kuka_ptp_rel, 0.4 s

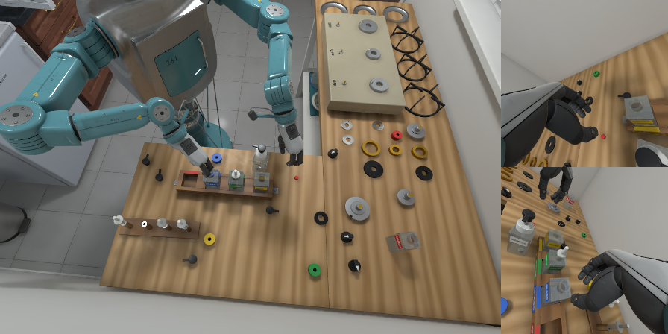R joints 112 58 -113 128 53 -70 85, 470 -233 181, 0 0 -100, 100 -9 0, 30, tips 15 25 124, 24 69 125, 7 69 125. L joints 93 2 -86 55 61 -62 42, 652 -23 189, 0 0 -100, -96 28 0, 30, tips 15 -24 124, 24 -69 126, 6 -70 126. Torso joints 319. Base. Camera 811 -381 893, -28 32 -90, 74 67 1

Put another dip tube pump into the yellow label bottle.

R: PTP_REL {A1 0.01, A2 0.09, A3 -0.01, A4 0.07, A5 -0.02, A6 0.01, A7 -0.02}
R: GRIP(29.3)
L: PTP_REL {A1 0.02, A2 -0.01, A3 -0.02, A4 0.07, A5 -0.03, A6 -0.04, A7 0.08}
L: GRIP(30.2)
SET_base({forward 24.3, left 52.0, turn_left -9.68})
